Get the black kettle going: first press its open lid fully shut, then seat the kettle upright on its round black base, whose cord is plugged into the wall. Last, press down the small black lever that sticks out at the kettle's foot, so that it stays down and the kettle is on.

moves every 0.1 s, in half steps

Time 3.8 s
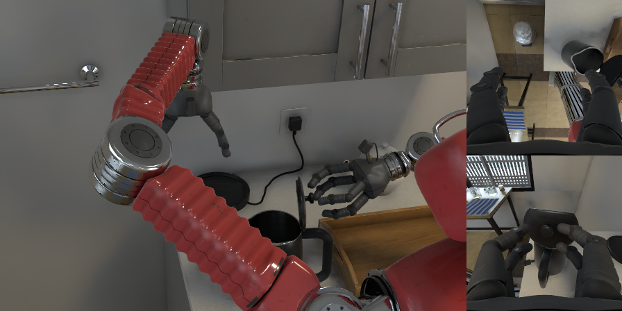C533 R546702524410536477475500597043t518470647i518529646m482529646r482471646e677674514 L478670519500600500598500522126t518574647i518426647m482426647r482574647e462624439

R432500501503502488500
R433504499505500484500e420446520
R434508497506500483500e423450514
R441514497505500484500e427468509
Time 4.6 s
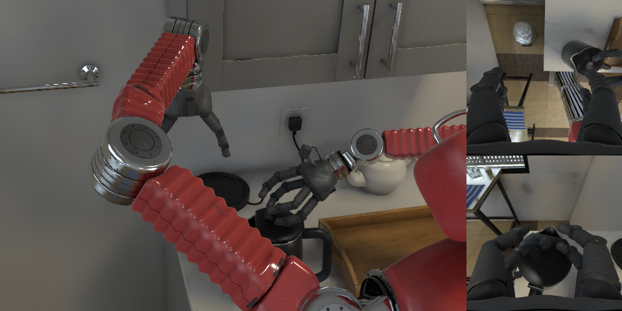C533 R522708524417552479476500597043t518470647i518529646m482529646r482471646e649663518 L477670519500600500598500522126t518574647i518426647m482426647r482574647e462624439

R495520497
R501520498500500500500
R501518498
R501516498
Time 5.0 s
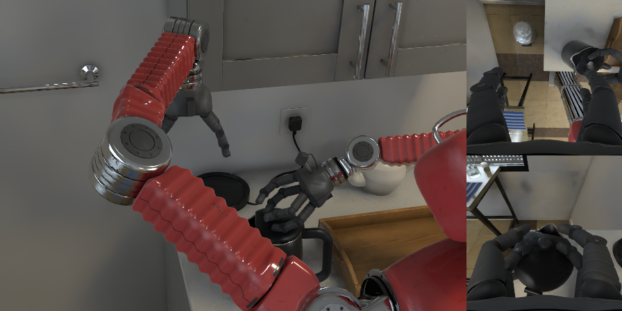C533 R521713524417553479476500597043t518470647i518529646m482529646r482471646e648665519 L477670518500600500598500522126t518574647i518426647m482426647r482574647e462624439

R499512497
Rr500500501
hold
hold
R503502499
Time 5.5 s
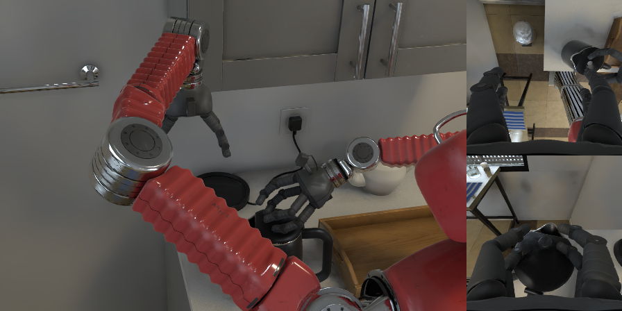C533 R521713524417552479476500597043t518470647i518529646m482529646r482471646e648666519 L477670518500600500598500522126t518574647i518426647m482426647r482574647e462624439

R509492501500500500500
R525476501500502504500m500500501r500500501
R547464500498504511500
R572476497498508515500
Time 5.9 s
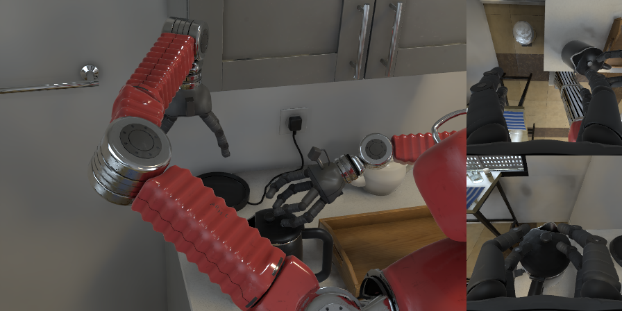C533 R528709525414548481478500598043t518470647i518529646m482529647r482471647e655665518 L477670519500600500598500522126t518574647i518426647m482426647r482574647e462624439

R591496497499512518500r500500499e608528484
R600506497498512520500m500500499e616540474
R600512497496512521500e616562463
R589528496495512523500e606588452
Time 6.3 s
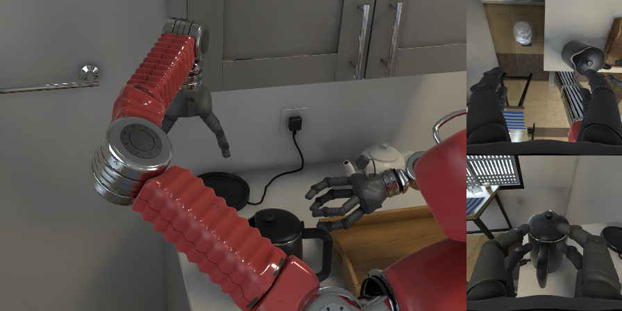C533 R549711525407534489488499599043t518470647i518529646m482529646r482471646e679674513 L477670519500600500598500522126t518574647i518426647m482426647r482574647e462624439

R579536497496512526500e592604441
R561550495496512526500e569616436
R540554496498510522500
R525556497499508521500
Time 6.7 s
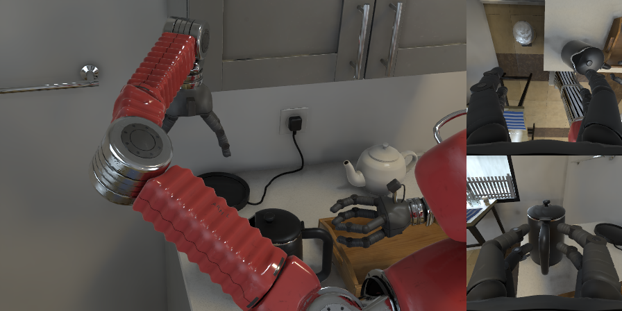C533 R560721524402518496496500600043t518470647i518529646m482529646r482471646e694696501 L477670519500600500598500522126t518574647i518426647m482426647r482574647e462624439

R518564497499508521500
R510568495499508521500
R503554495500506516500
R502534497499504509500
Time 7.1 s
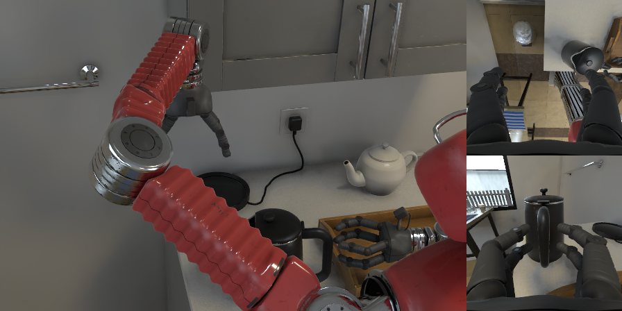C533 R562733524400505501501500600043t518470647i518529646m482529646r482471646e694719486 L477670518500600500598500522126t518574647i518426647m482426647r482574647e462624439

R501516498500502504500
R499504497
hold
hold
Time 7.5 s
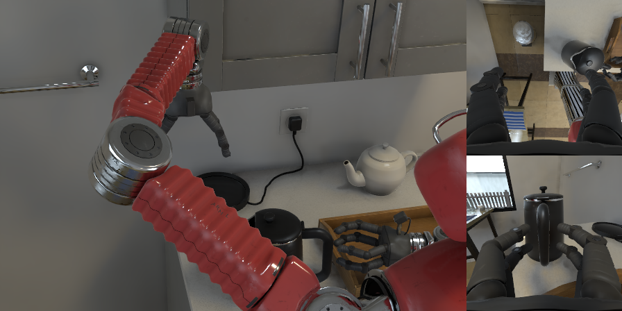C533 R562735524400503502502500600043t518470647i518529646m482529646r482471646e693722484 L477670518500600500598500522126t518574647i518426647m482426647r482574647e462624439

R489500498501500503500
R475502499500500504500e471528494
R456506499500500507500e452540490
R447506498499500509500e443540494
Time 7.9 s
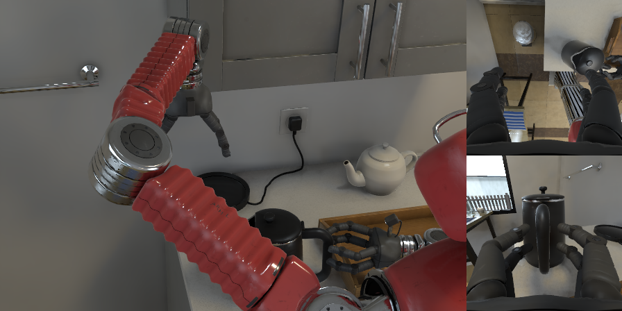C533 R555736524400499501501500600043t518470647i518529646m482529646r482471646e687727483 L477670519500600500598500522126t518574647i518426647m482426647r482574647e462624439

R447506498500500507500
R458502500
R465498500
R471496499500500500500
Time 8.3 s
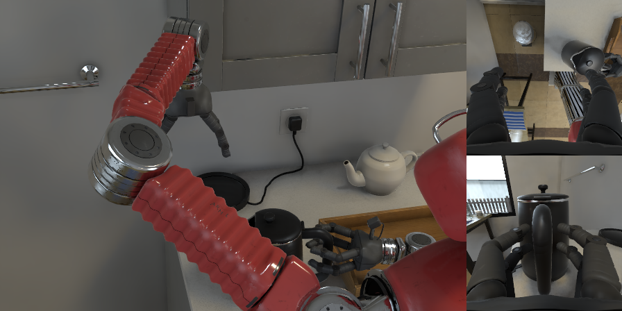C533 R546737524400497501501500600043t518470647i518529646m482529646r482471646e678732484 L477670519500600500598500522126t518574647i518426647m482426647r482574647e462624439

R473498498
R478498498
R489498498
R497496498
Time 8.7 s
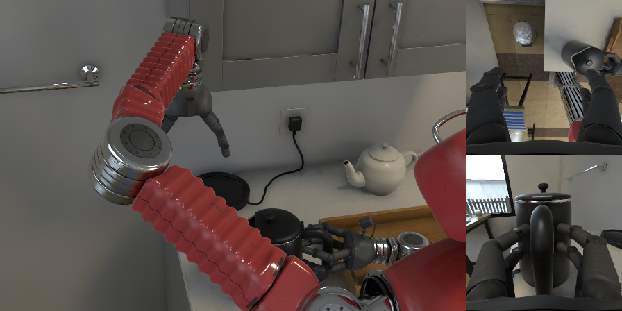C533 R543737524400497501501500600043t518470647i518529646m482529646r482471646e674732485 L477670519500600500598500522126t518574647i518426647m482426647r482574647e462624439

hold
hold
Ri500492501m500492501r500501501
Ri500489499m500494502r500506502
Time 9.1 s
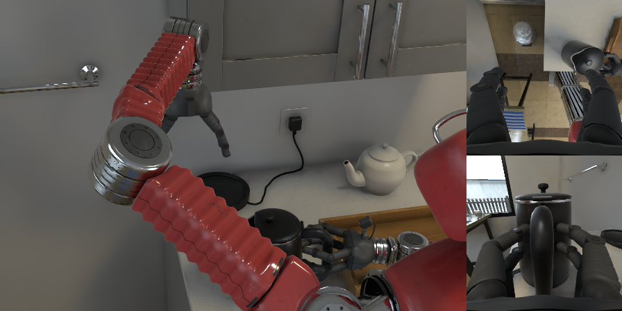C533 R543737524400497501501500600039t518470647i518526647m482528647r482471647e674732485 L477670519500600500598500522126t518574647i518426647m482426647r482574647e462624439

Ri500487497
Ri500487496m500492500
Ri500488496r500503500
Ri500488495r500501500
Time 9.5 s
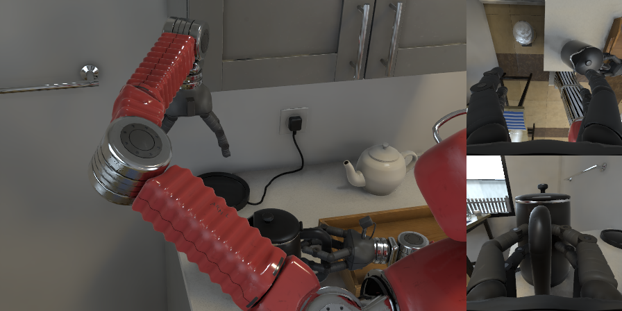C533 R543737524400497501501500600024t518470647i518510643m482526649r482475648e674732485 L477670519500600500598500522126t518574647i518426647m482426647r482574647e462624439

Ri500488494r500499500
R498498496i500489494m500495499
Ri500489494m500496500r500503500
Ri500489493
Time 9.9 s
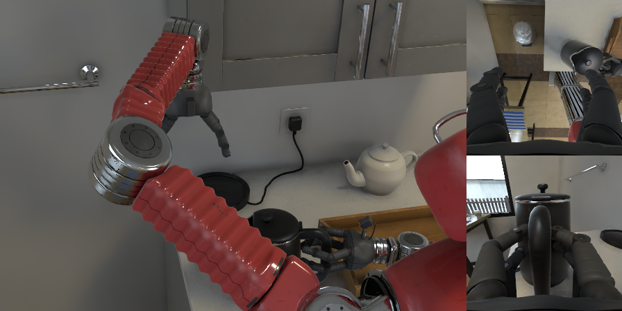C533 R543737524400497502502500600012t518470647i518498636m482523648r482475648e674732485 L477670519500600500598500522126t518574647i518426647m482426647r482574647e462624439

Ri500490493
Ri500490492
Rt500511499i500491491r500503500
Rt500517498i500491491
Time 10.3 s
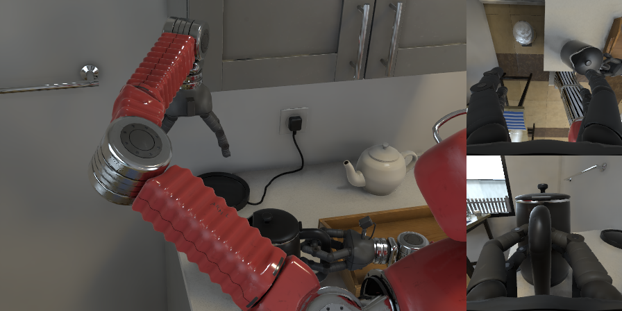C533 R543737524400497502502500600000t518473647i518486627m482522649r482478648e674732485 L477670519500600500598500522126t518574647i518426647m482426647r482574647e462624439

Rt500524491i500493492
Rt500524488i500494492r500502500
Rt500524488m500497500r500502501
Rt500522489i500492491m500495500r500504501
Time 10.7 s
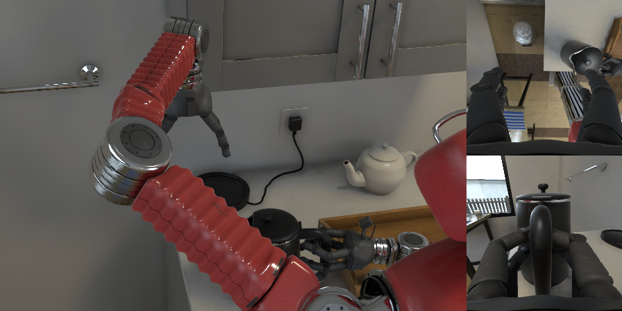C533 R543737524400497501501500600000t518485644i518488623m482520649r482480649e674732485 L477670519500600500598500522126t518574647i518426647m482426647r482574647e462624439

Ri500492491
Rt500520490i500492491r500502500
Rt500520490i500492491m500499500r500501500
hold
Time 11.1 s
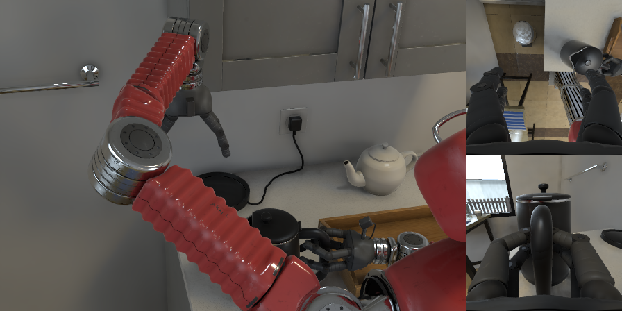C533 R543737524400497501501500600000t518489642i518491621m482517649r482481650e674732485 L477670519500600500598500522126t518574647i518426647m482426647r482574647e462624439

hold
R500492500500500504500
R500486500499500509500t500519490i500492492
R500478500500500512500
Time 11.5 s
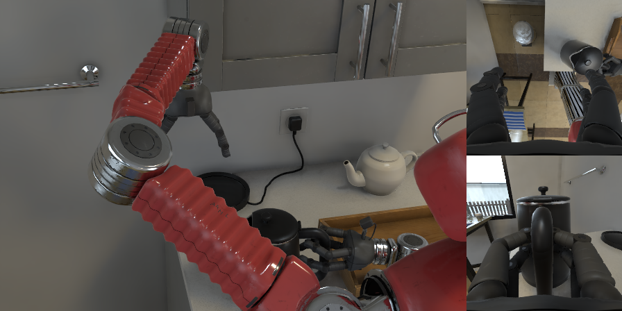C533 R543736524400493501501501600000t518491642i518493621m482518649r482481649e673733484 L477670519500600500598500522126t518574647i518426647m482426647r482574647e462624439

R498466499502502515500i500492492
R499450497502502513500t500518490i500492492r500499501e489514487
R499438502t500519489i500492492e495498504
R492436521500500507500i500490490e486490519
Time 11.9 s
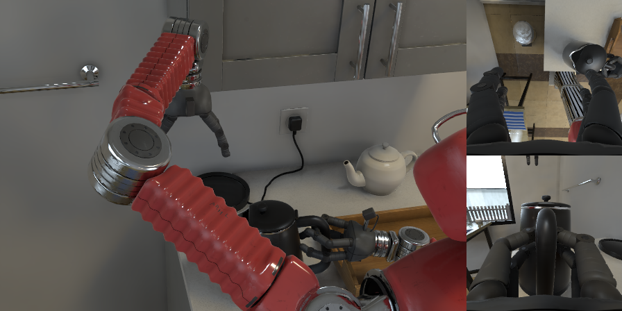C533 R542727526401489502502500600000t518493642i518497624m482518648r482482648e672735483 L477670519500600500598500522126t518574647i518426647m482426647r482574647e462624439

R484450542t500519488e467490524
R478472559500500507500t500519488e452494522
R475484569e442496523
R474490571502500508500e435496522
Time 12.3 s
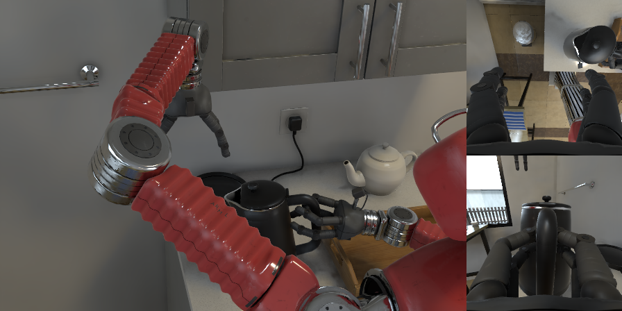C533 R537724540401488502502500600000t518494642i518497624m482518648r482482648e664731490 L477670519500600500598500522126t518574647i518426647m482426647r482574647e462624439

R475490569
R476488570
R477490565
R480490556e432486512
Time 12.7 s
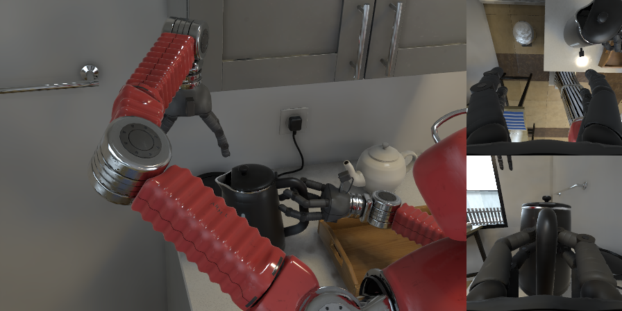C533 R532724555401487501501499600000t518494642i518497624m482519648r482482648e650727496 L477670519500600500598500522126t518574647i518426647m482426647r482574647e462624439

R485490545e441486509
R489490530e456488506
R493488515e474492505
R498490503e484500500
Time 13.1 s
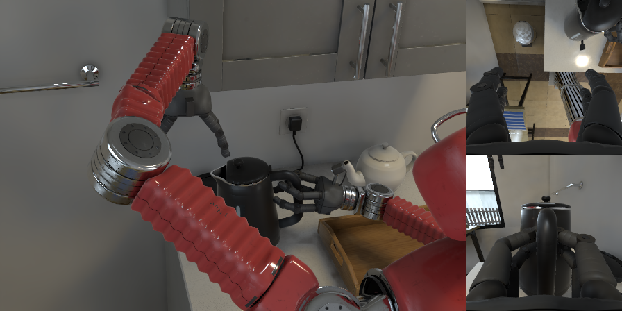C533 R530724562401487502502500600000t518494642i518497624m482519648r482482648e642723498 L477670519500600500598500522126t518574647i518426647m482426647r482574647e462624439

Re490502497
R500488496500500507500
hold
hold
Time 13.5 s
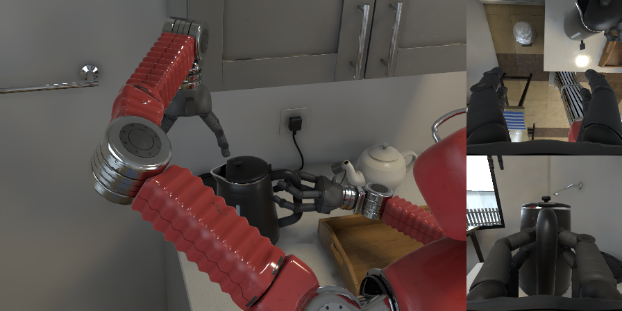C533 R529723562401487502502500600000t518494642i518497624m482519648r482482648e641723498 L477670519500600500598500522126t518574647i518426647m482426647r482574647e462624439

R502490497500500507500
hold
hold
L503500495e493520503
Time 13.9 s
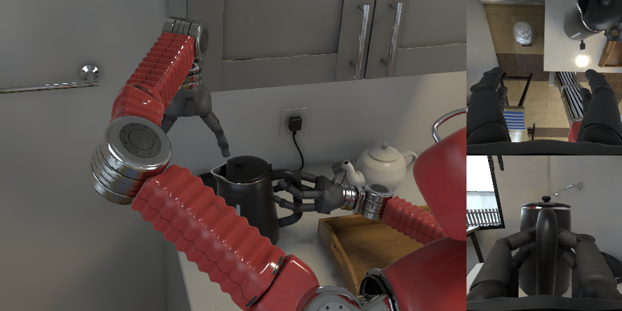C533 R530723562401486502502500600000t518494642i518497624m482519648r482482648e641723498 L477670519500600500598500522126t518574647i518426647m482426647r482574647e462624439

L503506495e489536507
R500488496e505514503 L500512496e489542507
R500486496500500507500e507516504 L500516496e490544508
Re505522503 L501522494e490550508
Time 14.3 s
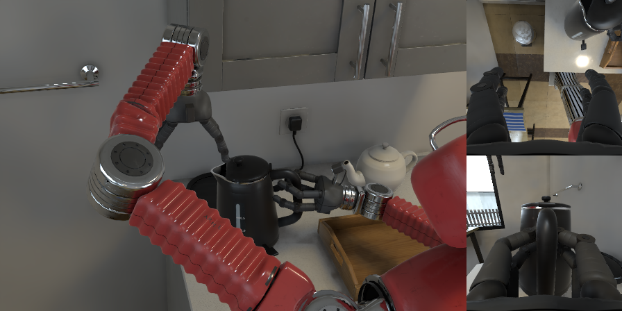C533 R530723562401486502502500600000t518494642i518497624m482519648r482482648e643725499 L477673519500600500598500522126t518574647i518426647m482426647r482574647e459632440

Re505528503 L502524497e492552509
Re506528506 L502526497e494554510
R500488496e506530506 L502532497e492558509
Re506532509 L500536496e492560509
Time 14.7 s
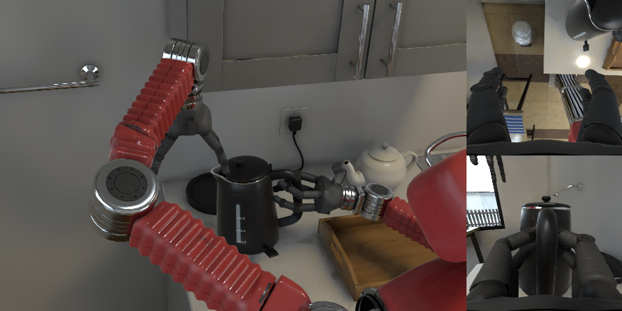C533 R530723562401486502502500600000t518494642i518497624m482519648r482482648e645730502 L477680519500600500598500522126t518574647i518426647m482426647r482574647e458644442

Re506534509 L501536494e492562509
Re506534509 L503536495e494562510
Re505534510 L502540497e494564510
Re505534510 L500542496e494564510
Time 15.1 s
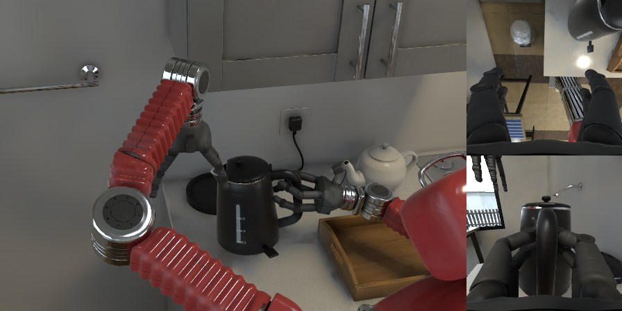C533 R530723562401486502502500600000t518494642i518497624m482519648r482482648e648736505 L477691519500600500598500522126t518574647i518426647m482426647r482574647e456658444

Re503532511 L502538497e494560510
Re503532511 L503538495e495562511
Re503532511 L503536495e495562511
Re503530511 L500534496e497558510
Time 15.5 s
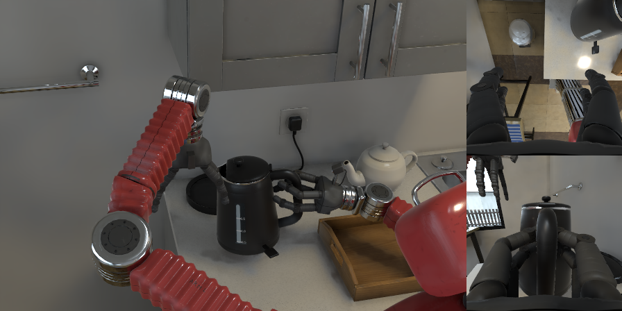C533 R530723562401486502502500600000t518494642i518497624m482519648r482482648e651741508 L477699519500600500598500522126t518574647i518426647m482426647r482574647e455672446

Re500530512 L500532496e498554511
Re501530510 L500528496e498550511
Re498526508 L502524497e498542508
R502490497e497522505 L503520495e497530505
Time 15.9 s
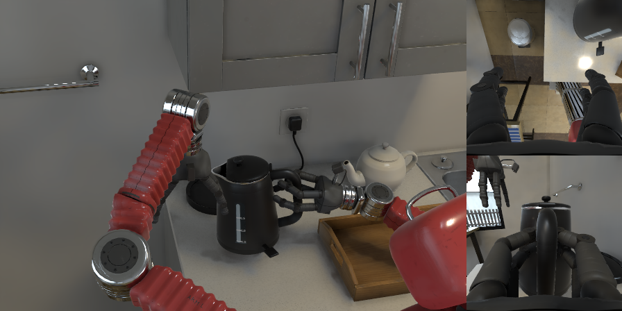C533 R530723562401486502502500600000t518494642i518497624m482519648r482482648e653745512 L477706519500600500598500522126t518574647i518426647m482426647r482574647e454683448

R500492496e495520504 L503516495e499522502
Re496522500 L501510494e499516502
Re492520498 L502506497
Re493514496
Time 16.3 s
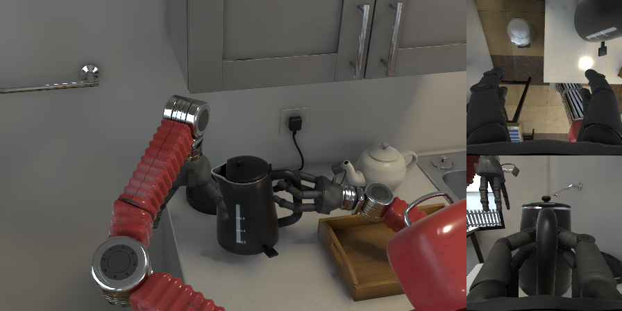C533 R530723562401486502502500600000t518494642i518497624m482519648r482482648e653747513 L477710519500600500598500522126t518574647i518426647m482426647r482574647e454686448

Re493512496
Re492512493
Re492512493
Re492512493
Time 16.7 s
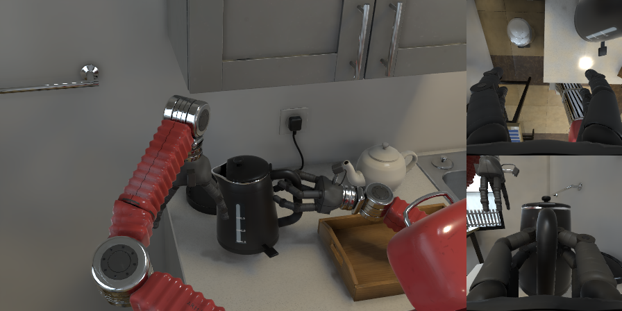C533 R530723562401486502502500600000t518494642i518497624m482519648r482482648e653747513 L477710519500600500598500522126t518574647i518426647m482426647r482574647e454686449

Re491512495
Re493512496
Re493512496
R499490497501502505500e492514493
